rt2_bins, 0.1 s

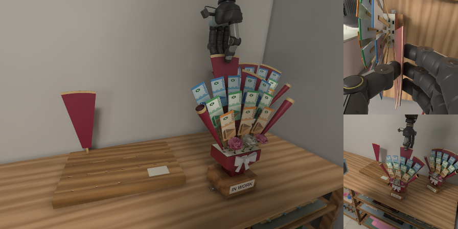R 713 -285 469, -16 2 -99, 98 -12 -16, 0, tips 0 -10 176, 30 9 178, 0 9 178, -30 10 178. Base. Camera 188 232 490, 82 -47 -33, -49 -87 3

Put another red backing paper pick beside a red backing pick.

0 127 128 127 128 128 128 255 128 128 128 128 128 128 128 128 128 128 128 128 128 128 128
